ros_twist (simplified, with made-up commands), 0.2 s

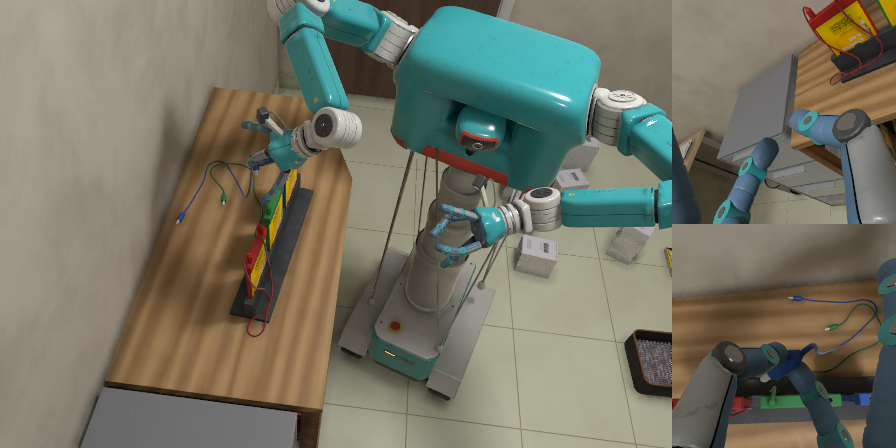R 511 -350 315, 12 -74 -67, -81 32 -49, 6, tips 0 -6 122, 77 0 121, 0 13 122, -75 0 122. L 478 34 265, 62 -75 -21, -77 -64 0, 16, tips 0 15 123, 96 0 108, 0 -15 123, -96 0 108. Base. Camera 1236 120 1196, -58 -23 -78, -44 90 6

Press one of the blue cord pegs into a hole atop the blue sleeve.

right_twist: {linear: {x: -0.062, y: 0.049, z: 0.012}, angular: {x: -0.44, y: 0.20, z: 0.52}}
right_gripper: {position: 0.000}
right_thumb: {thumb_x: 0.000, thumb_y: 0.000, thumb_z: 0.000}
right_index: {index_x: -0.007, index_y: 0.000, index_z: 0.003}
right_middle: {middle_x: 0.000, middle_y: 0.000, middle_z: 0.000}
right_ring: {ring_x: 0.000, ring_y: 0.000, ring_z: 0.000}
left_twist: {linear: {x: 0.000, y: 0.000, z: 0.000}, angular: {x: 0.00, y: 0.00, z: 0.00}}
left_gripper: {position: 0.016}
left_thumb: {thumb_x: 0.000, thumb_y: 0.000, thumb_z: 0.000}
left_index: {index_x: 0.000, index_y: 0.000, index_z: 0.000}
left_middle: {middle_x: 0.000, middle_y: 0.000, middle_z: 0.000}
left_ring: {ring_x: 0.000, ring_y: 0.000, ring_z: 0.000}
cmd_vel: {linear: {x: 0.000, y: 0.000}, angular: {z: 0.00}}
